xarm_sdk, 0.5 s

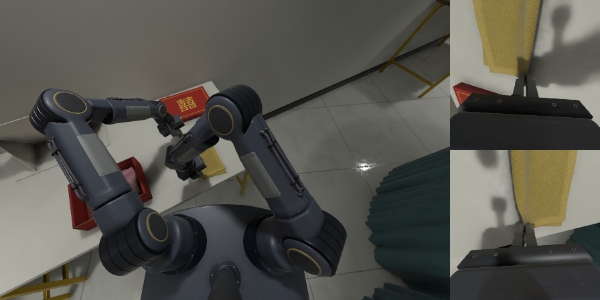R 339 116 42, 12 -23 -97, 45 -85 26, 4. L 554 230 42, 12 -23 -97, -46 85 -26, 4. Base. Head 0 60. Camera 40 3 778, 50 0 -87, 0 -100 0
right.set_servo_cartesian([339.3, 115.9, 42.1, 165.1, 0.1, 27.9])
right.set_gripper_position(32)
left.set_servo_cartesian([553.6, 229.7, 41.7, -165.0, 0.1, -151.7])
left.set_gripper_position(34)
base.move(0.0, 0.0, 0.0)
head.move(0.0, 59.9)

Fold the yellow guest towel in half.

right.set_servo_cartesian([324.9, 142.1, 22.1, 162.8, -0.1, 28.0])
right.set_gripper_position(35)
left.set_servo_cartesian([539.1, 255.6, 21.3, -163.4, 0.1, -151.7])
left.set_gripper_position(38)
base.move(0.1, 0.0, 0.0)
head.move(0.0, 59.8)
